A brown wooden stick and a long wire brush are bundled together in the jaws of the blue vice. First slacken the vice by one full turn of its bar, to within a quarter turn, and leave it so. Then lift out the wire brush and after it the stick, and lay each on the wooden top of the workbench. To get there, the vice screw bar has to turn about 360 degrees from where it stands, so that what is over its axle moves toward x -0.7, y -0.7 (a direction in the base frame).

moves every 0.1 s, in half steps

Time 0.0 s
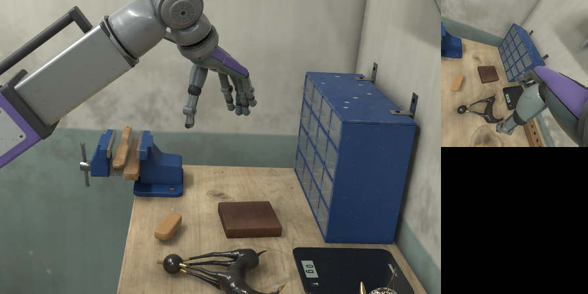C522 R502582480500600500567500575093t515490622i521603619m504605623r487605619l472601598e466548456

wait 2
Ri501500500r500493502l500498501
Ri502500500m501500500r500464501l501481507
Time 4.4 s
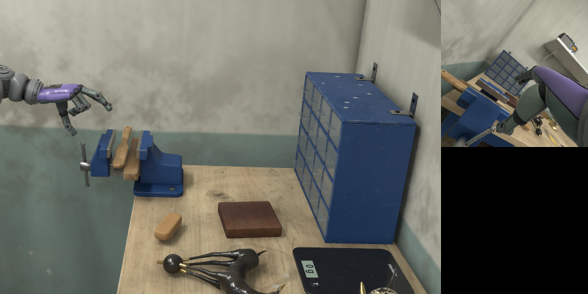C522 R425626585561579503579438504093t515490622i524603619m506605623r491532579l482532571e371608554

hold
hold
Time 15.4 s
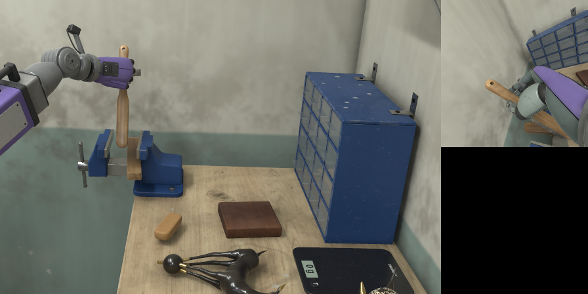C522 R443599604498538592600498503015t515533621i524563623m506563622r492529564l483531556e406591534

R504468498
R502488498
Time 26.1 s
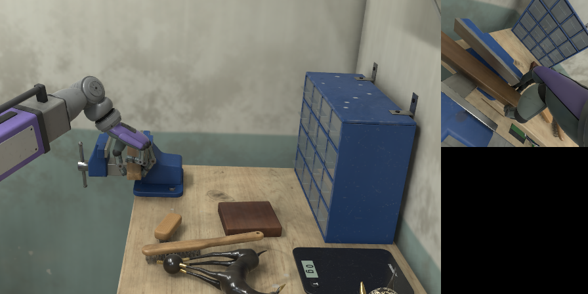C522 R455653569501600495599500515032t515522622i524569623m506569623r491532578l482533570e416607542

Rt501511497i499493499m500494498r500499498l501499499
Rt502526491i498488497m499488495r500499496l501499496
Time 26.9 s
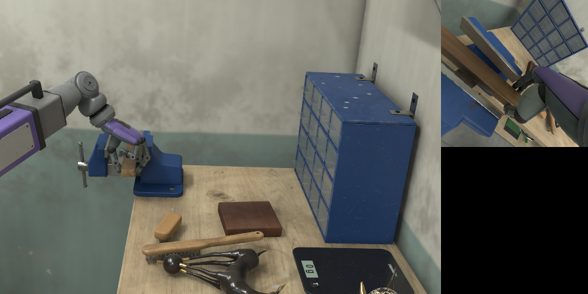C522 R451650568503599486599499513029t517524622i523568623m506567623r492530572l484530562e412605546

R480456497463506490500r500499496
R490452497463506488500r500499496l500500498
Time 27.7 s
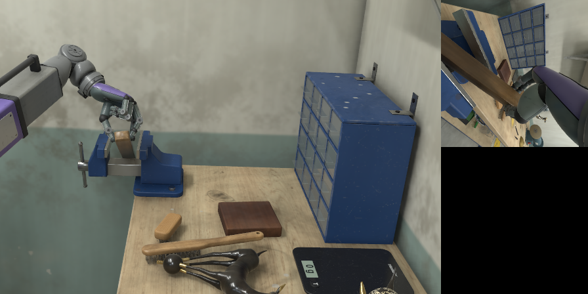C522 R449627567520576438598487515028t516524622i525567623m507567623r492528565l483531556e404596567

R498426496463492488500
R498428498463490488500
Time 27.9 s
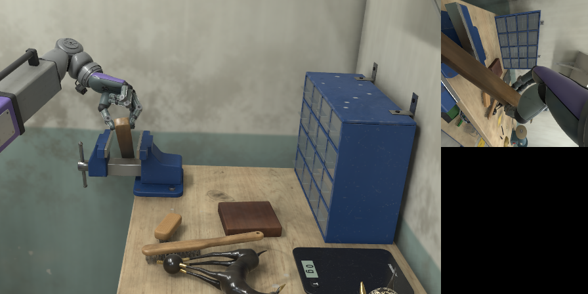C522 R449619566524566429597485520028t516524622i525567623m507567623r492528565l483531556e402593570

R500434496465490490500
R499440492465492492500
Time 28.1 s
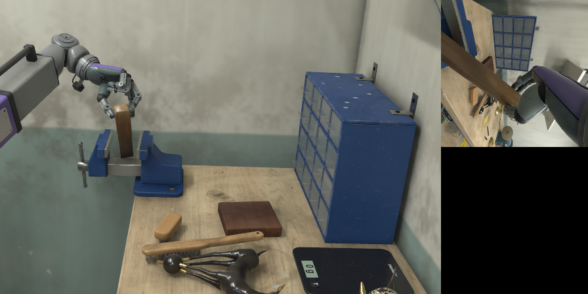C522 R449612566529555422596485525028t515524622i525567623m507567623r492528565l483531556e401591572

R499430486472496494500
R501414478484498497500
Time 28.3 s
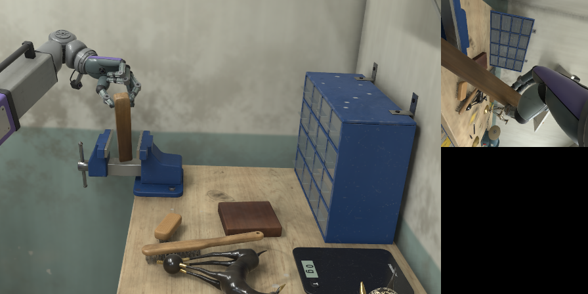C522 R448604565532546417595486529028t515524622i525567623m507567623r492528565l483531556e400589573

R502410474
R503426478
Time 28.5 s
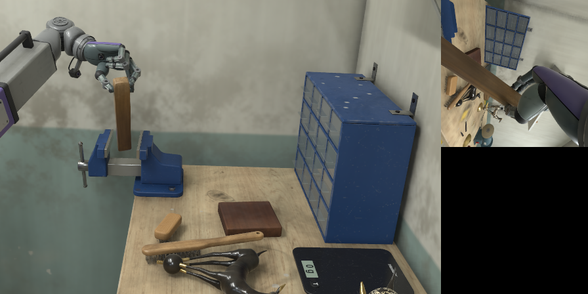C522 R449595562532544416595486529028t515524622i525567623m507568623r492528565l483531556e400581571

R501452486
R501476492
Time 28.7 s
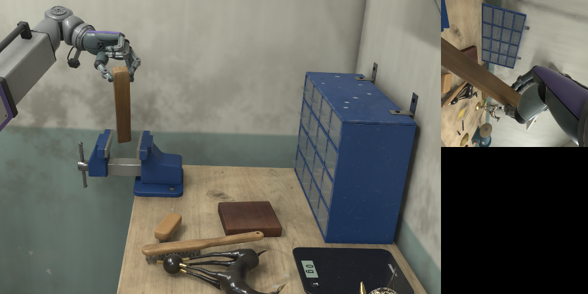C522 R449589561532544416595486529028t515524622i525567623m507568623r492528565l483531556e400577570

hold
hold
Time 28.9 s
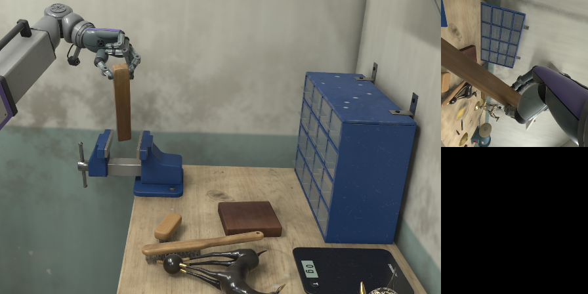C522 R449589561532543416595486529028t515524622i525567623m507568623r492528565l483531556e400576570

Rt505535485r500501498l501500501
hold
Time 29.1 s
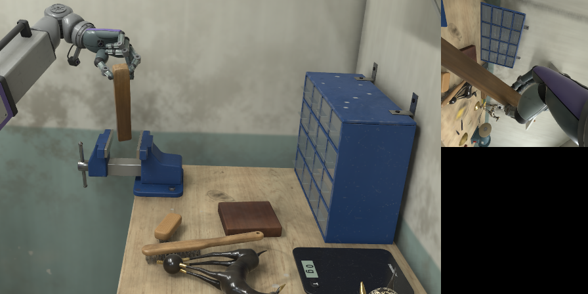C522 R449589561532543416595486529028t515524622i525567623m507567623r492529564l483531556e400576570

hold
hold
hold
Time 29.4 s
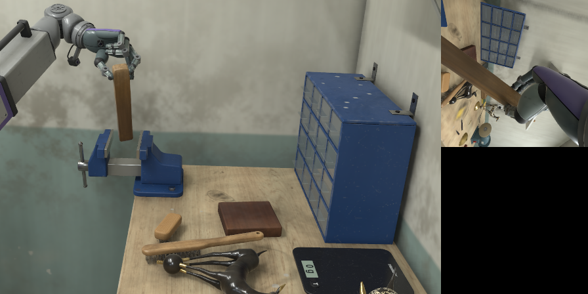C522 R449589561532543416595486529028t516524622i525567623m507567623r492529564l483531556e400576570

R530500494500504502500
R562500494500508504500
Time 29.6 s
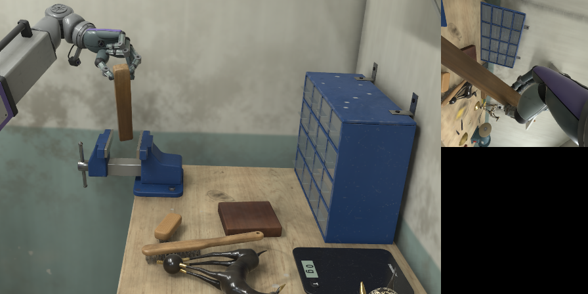C522 R451589561531543416595487529028t516523622i525567623m507567623r492529564l483531556e402576571

R592506492501512508500
R604514493503514510500
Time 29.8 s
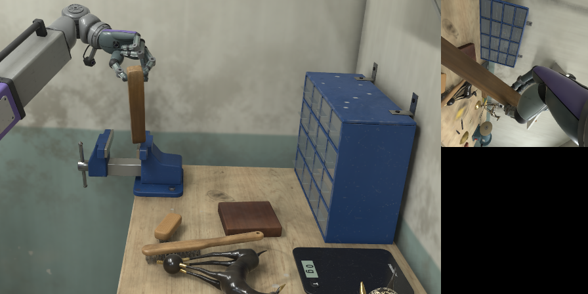C522 R460589560527544414596489524028t516523622i525567623m507567623r492529564l483531556e411576572

R608524493505514508500
R606532491505514508500
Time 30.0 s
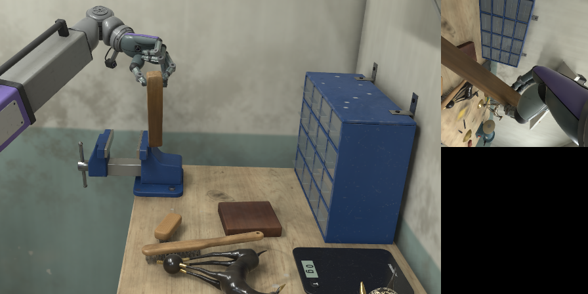C522 R468591560522545413598492520028t516523622i525567623m507567623r492529564l483531556e423576575

R604546491505512508500
R598556492506512508500
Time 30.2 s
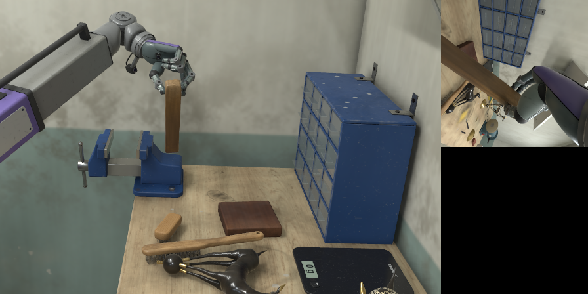C522 R479595559515547413599494515028t516523622i525567623m507567623r492529564l483531556e435579576

R588564490508510507500
R579570485512510507500
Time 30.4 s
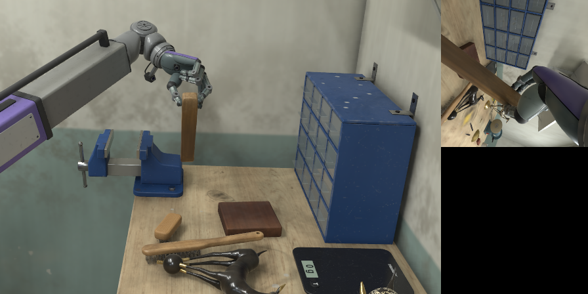C522 R489602559510549413599497510028t516523622i525567623m507567623r492529564l483531556e446583577

R558578474516506505500
R536582464522502503500
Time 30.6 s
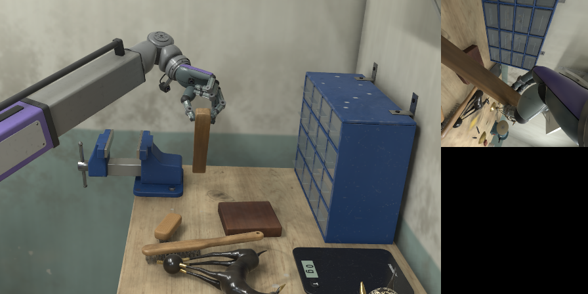C522 R498613556505554416600500506028t516523622i525567623m507567623r492529564l483531556e453588575

R515586457526500502500
R505584452530500502500
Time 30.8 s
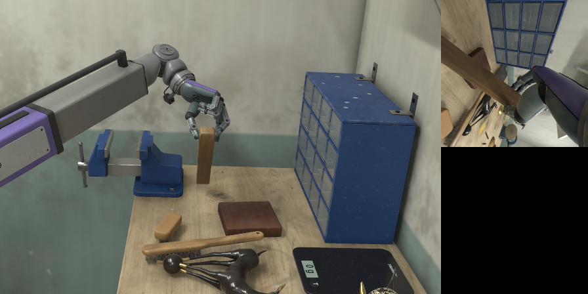C522 R500620553505559420600500506028t516523622i525567623m507567623r492529564l483531556e455594568

R501572448534500502500
R502562444538500502500
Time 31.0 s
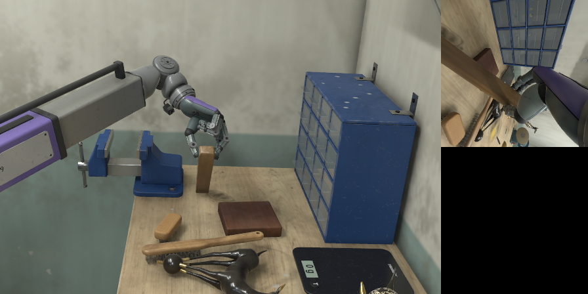C522 R500629549504568426600500506028t516523622i525567623m507567623r492529564l483531556e455598560

R502558442540500501500
R502556444540500501500
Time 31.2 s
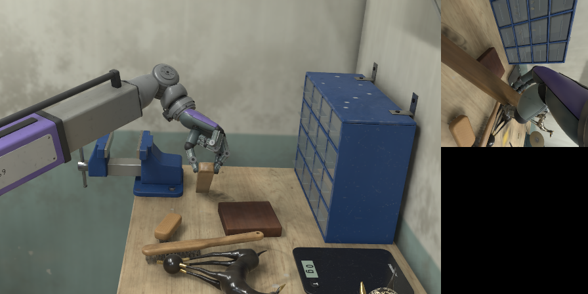C522 R501638542503579439600500505028t516523622i525567623m507567623r492529564l483531556e455600549

R503558448540500501500
R501560452538500502500
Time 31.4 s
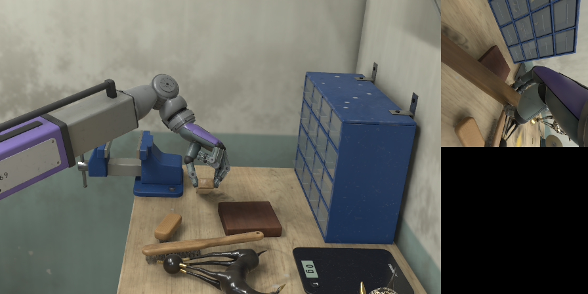C522 R501645537503587451600500505028t516523622i525567623m507567623r492529564l483531556e454603539

R501562456538500502500
R501562460538500502500
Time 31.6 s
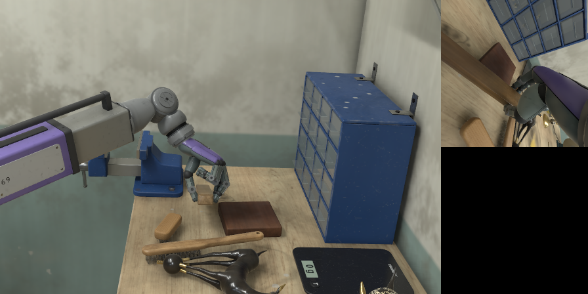C522 R501652533502593464600500505028t516523622i525567623m507567623r492529564l483531556e454608529

R502558468536500502500
R500552476530500502500
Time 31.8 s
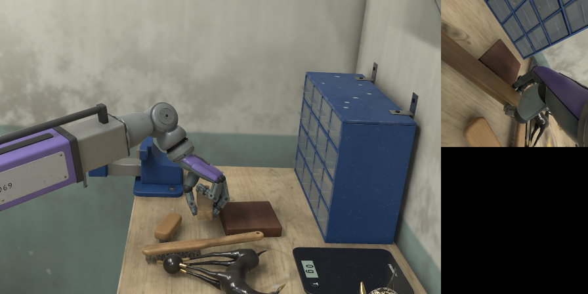C522 R501657530501596474600500505028t516523622i525567623m507567623r492529564l483531556e454612521

R499544482526500502500
R499536486520500501500
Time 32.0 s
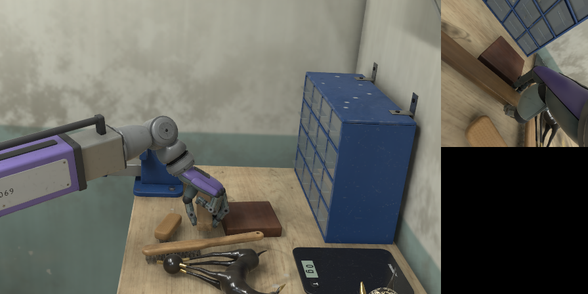C522 R501664528500599486600500505028t516523622i525567623m507567623r492529564l483531556e453616515

R499528490516500499500
R500522494512500499500
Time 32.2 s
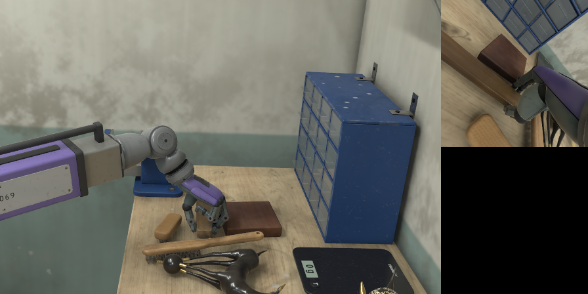C522 R501667528500600492600500505028t516523622i525567623m507567623r492529564l483531556e453619512

R500510496
hold
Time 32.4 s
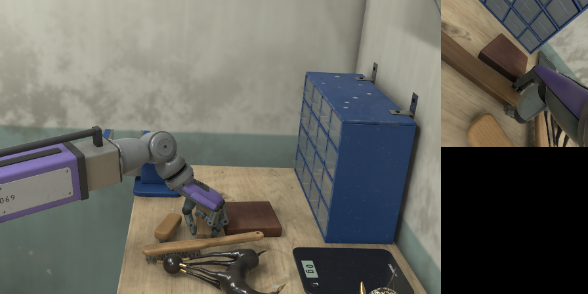C522 R501668528501600495600500505028t516524622i525567623m507567623r492529564l483531556e453620511

hold
R500502498t503528490i497485497m499487495
R500502498500498500500t501510498i499495499m500495499r500500499l500500501
Rt500499500i500501500m500501500r500500499l500500499
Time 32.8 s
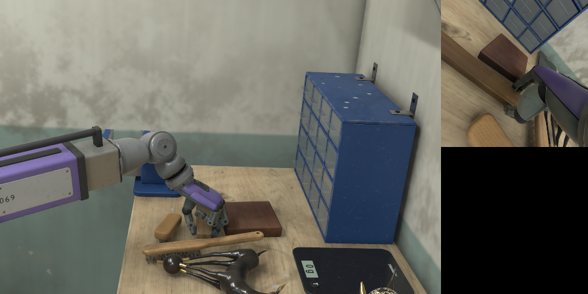C522 R501668528501600495600500506029t516523622i524568623m507568623r492529564l483531556e453620510

R500500498r499500500l501500500
Rt500499500m500501500r499500500l501500500
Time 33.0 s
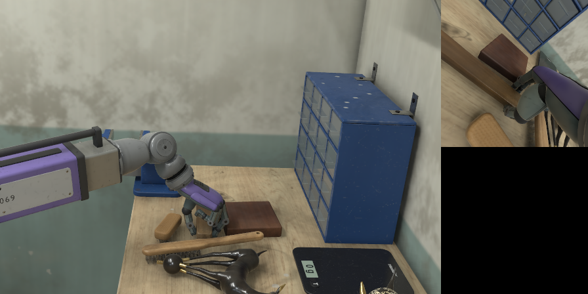C522 R501668528501600495600500506032t516521622i525569623m507569623r492529564l483531556e453620510

R500496498i500501500r500500501l500500501
R500478498t500498500i500503500m500503500r501500500
